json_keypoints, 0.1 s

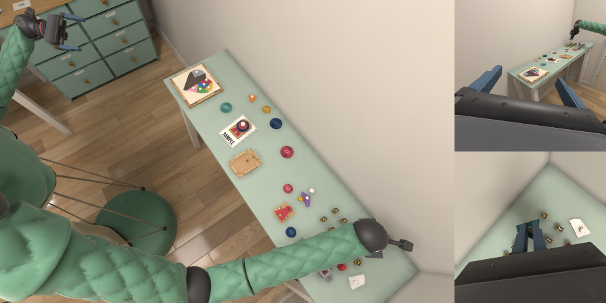R 585 -958 108, 28 -44 -85, -84 -55 0, 12. L 570 369 268, 49 -87 -7, -83 -43 -37, 110. Base. Camera 288 -582 936, 30 23 -92, 59 -81 -1
{"right": {"points": [551.1, -904.7, 210.3, 598.5, -949.1, 108.2, 572.0, -966.4, 108.3]}, "left": {"points": [512.1, 473.9, 276.5, 516.7, 341.4, 244.1, 624.0, 397.2, 291.9]}, "base": [0.0, 0.0, 0.000]}

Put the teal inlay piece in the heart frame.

{"right": {"points": [554.6, -853.2, 209.2, 608.0, -889.6, 107.2, 588.7, -907.8, 107.0]}, "left": {"points": [512.1, 473.6, 276.4, 516.7, 341.0, 244.3, 623.9, 397.0, 291.9]}, "base": [0.0, -0.1, 0.000]}
